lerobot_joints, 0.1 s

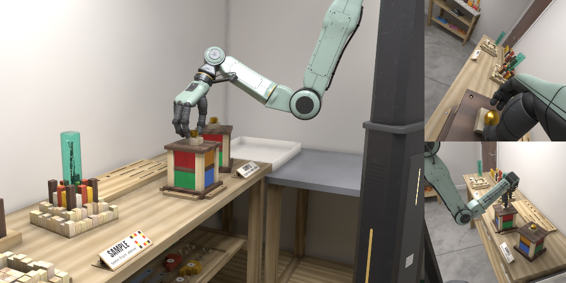R joints -31 11 109 33 -99 -53, 420 345 181, 1 0 -100, -10 100 0, 45, tips 20 24 149, 31 88 150, 8 88 150, -14 48 79. Torso joints 834. Base. Camera -707 1273 467, 73 -65 -21, -67 -74 1
{"j1.pos": -31.4, "j2.pos": 11.2, "j3.pos": 108.5, "j4.pos": 32.9, "j5.pos": -99.4, "j6.pos": -52.9, "grip.pos": 39, "thumb_x.pos": 19.6, "thumb_y.pos": 24.2, "thumb_z.pos": 149.1, "index_x.pos": 30.8, "index_y.pos": 88.1, "index_z.pos": 150.3, "middle_x.pos": 8.4, "middle_y.pos": 87.9, "middle_z.pos": 150.0, "ring_x.pos": -13.6, "ring_y.pos": 48.1, "ring_z.pos": 79.2, "t1.pos": 834.1, "forward.pos": 0.0, "left.pos": 0.0, "turn_left.pos": 0.0}

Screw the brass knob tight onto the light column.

{"j1.pos": -30.8, "j2.pos": 16.7, "j3.pos": 100.8, "j4.pos": 38.5, "j5.pos": -108.2, "j6.pos": -67.7, "grip.pos": 39, "thumb_x.pos": 19.4, "thumb_y.pos": 24.4, "thumb_z.pos": 149.1, "index_x.pos": 30.8, "index_y.pos": 88.2, "index_z.pos": 150.3, "middle_x.pos": 8.3, "middle_y.pos": 88.0, "middle_z.pos": 149.9, "ring_x.pos": -13.6, "ring_y.pos": 48.1, "ring_z.pos": 79.3, "t1.pos": 834.1, "forward.pos": 0.0, "left.pos": 0.0, "turn_left.pos": 0.0}
